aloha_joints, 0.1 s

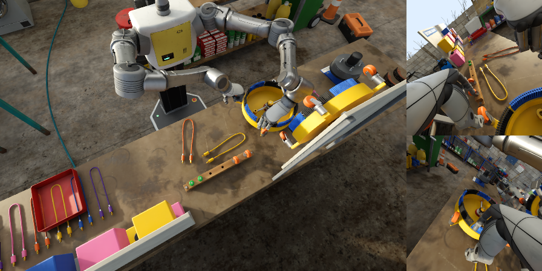R joints 107 36 -94 114 86 -33 28, 526 142 174, -1 -1 -100, 20 98 -1, 29, tips 13 19 134, 17 82 135, 7 47 80, -11 44 71. L joints 82 57 -67 79 119 -68 -46, 723 206 176, 0 0 -100, -14 99 0, 35, tips 13 -15 134, 16 -86 135, 7 -47 80, -11 -44 71. Torso joints 681. Base. Camera 1004 -290 1024, -39 21 -90, 47 88 0
[1.426, 0.988, -1.172, 1.379, 2.085, -1.192, -0.808, 0.34, 0.013, -0.015, 0.134, 0.016, -0.086, 0.135, 0.007, -0.047, 0.080, -0.011, -0.044, 0.071, 1.864, 0.625, -1.647, 1.995, 1.506, -0.582, 0.486, 0.28, 0.013, 0.019, 0.134, 0.017, 0.082, 0.135, 0.007, 0.047, 0.080, -0.011, 0.044, 0.071, 0.681, 0.000, 0.000, 0.000]

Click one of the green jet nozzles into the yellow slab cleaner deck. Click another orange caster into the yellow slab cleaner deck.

[1.441, 1.061, -1.258, 1.613, 1.930, -0.970, -0.417, 0.34, 0.013, -0.015, 0.134, 0.016, -0.086, 0.135, 0.007, -0.047, 0.080, -0.011, -0.044, 0.071, 1.834, 0.721, -1.680, 2.005, 1.480, -0.580, 0.507, 0.28, 0.013, 0.019, 0.134, 0.017, 0.082, 0.135, 0.007, 0.047, 0.080, -0.011, 0.044, 0.071, 0.682, 0.000, 0.000, 0.000]
